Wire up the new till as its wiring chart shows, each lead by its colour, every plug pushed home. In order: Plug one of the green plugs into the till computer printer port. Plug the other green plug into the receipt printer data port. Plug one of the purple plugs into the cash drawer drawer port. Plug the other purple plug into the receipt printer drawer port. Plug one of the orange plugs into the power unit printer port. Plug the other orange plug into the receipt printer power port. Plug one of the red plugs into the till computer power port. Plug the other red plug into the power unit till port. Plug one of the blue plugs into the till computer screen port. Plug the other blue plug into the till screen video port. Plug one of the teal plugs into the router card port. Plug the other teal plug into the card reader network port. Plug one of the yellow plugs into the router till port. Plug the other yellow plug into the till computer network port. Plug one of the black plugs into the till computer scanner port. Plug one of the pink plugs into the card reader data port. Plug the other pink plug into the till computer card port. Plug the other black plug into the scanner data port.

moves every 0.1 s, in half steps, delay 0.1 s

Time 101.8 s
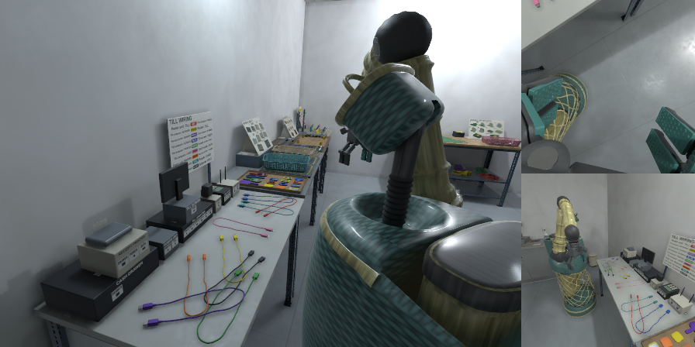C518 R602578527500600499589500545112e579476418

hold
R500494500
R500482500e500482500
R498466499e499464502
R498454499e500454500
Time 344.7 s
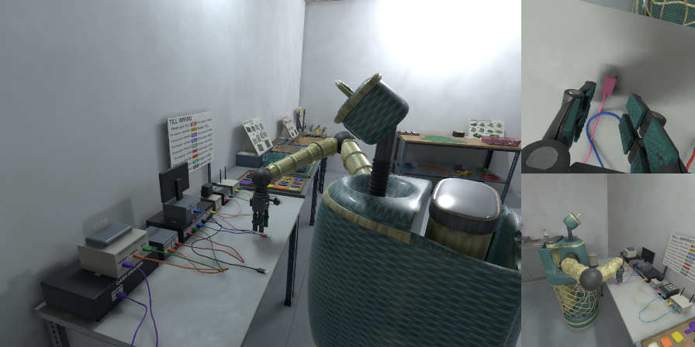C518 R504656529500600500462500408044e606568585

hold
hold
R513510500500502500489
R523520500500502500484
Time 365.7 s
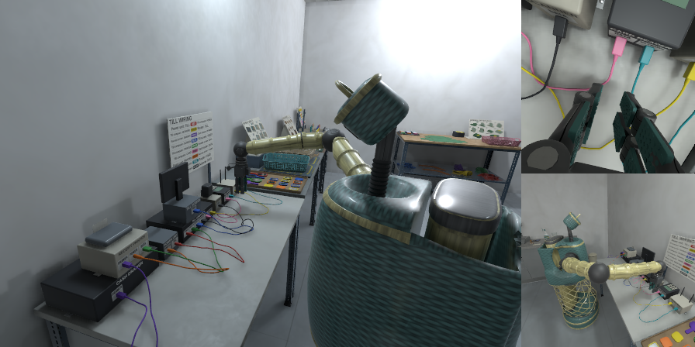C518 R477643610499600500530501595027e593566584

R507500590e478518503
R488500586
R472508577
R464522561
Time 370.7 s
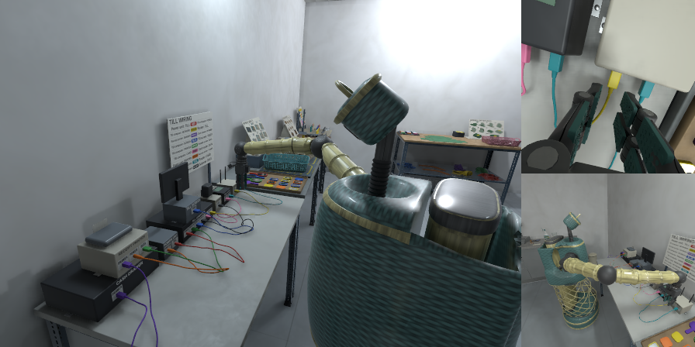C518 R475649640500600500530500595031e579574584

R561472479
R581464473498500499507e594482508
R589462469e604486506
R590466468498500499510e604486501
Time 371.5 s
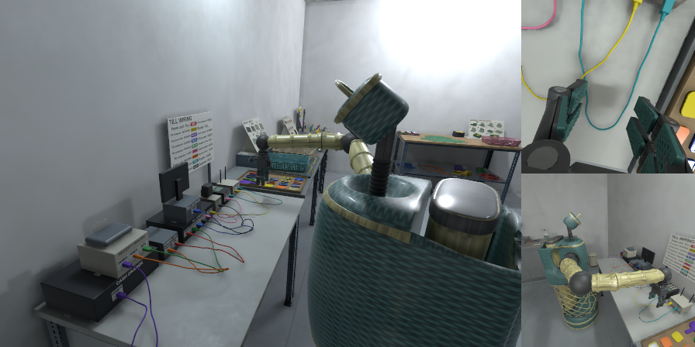C518 R508636629499600501530499595065e618569585

R594472468e598518486
R594472466497500498518e598524484
R594474466e594530481
R593474467498500499517
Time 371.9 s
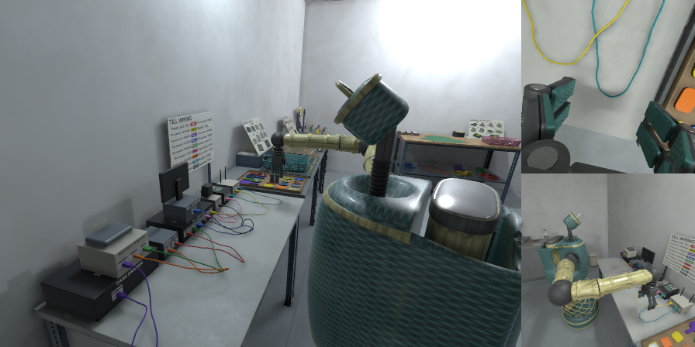C518 R529630622499600501530499595095e640572582

R589476469
R572480474498500499508
R547486481
R527492491
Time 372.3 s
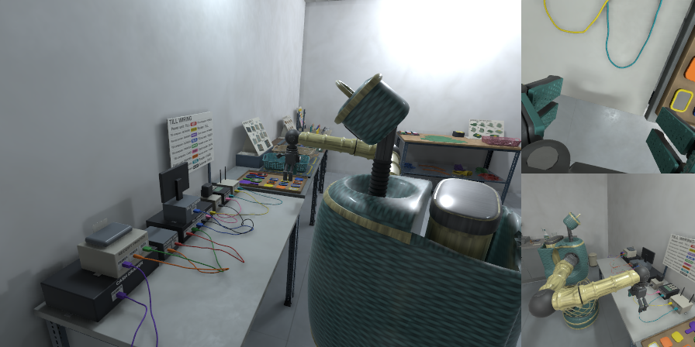C518 R546626616499600501530500595112e659580577

hold
R504498498
hold
hold
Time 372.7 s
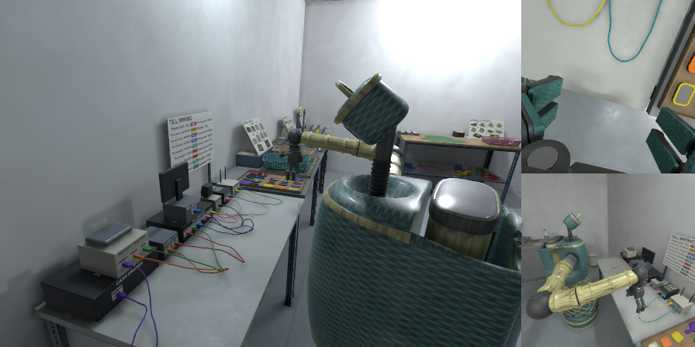C518 R549625615499600500530500595112e662582576

hold
R496500499
R494498498
hold
hold
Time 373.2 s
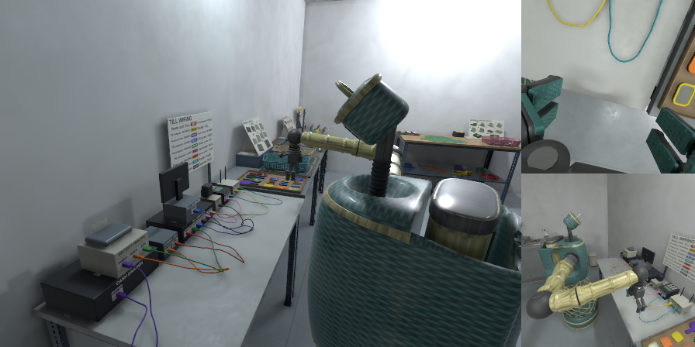C518 R548625615500600500530500595112e661582576

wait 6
R501500498
hold
hold
hold
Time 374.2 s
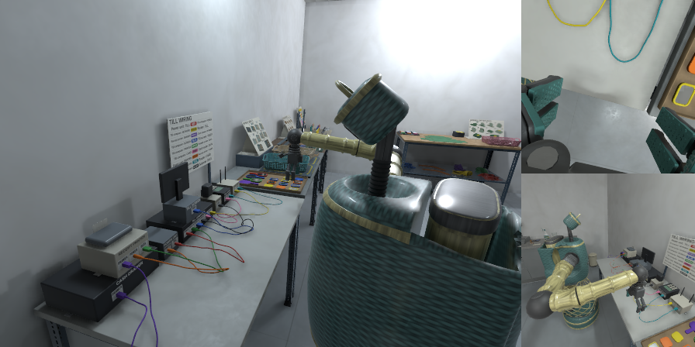C518 R548625615500600500530500595112e661582576

hold
hold
hold
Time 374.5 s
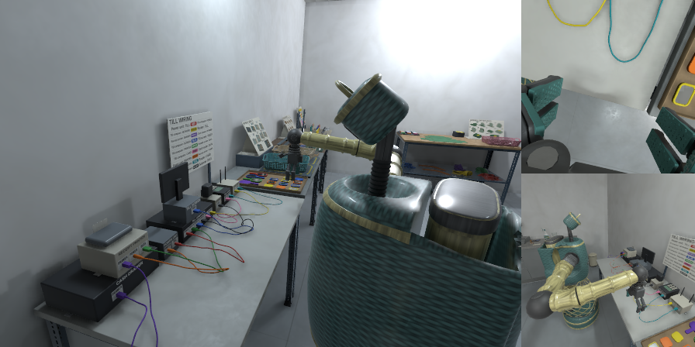C518 R548625615500600500530500595112e661582576

hold
hold
hold
hold
hold
R498498499
done
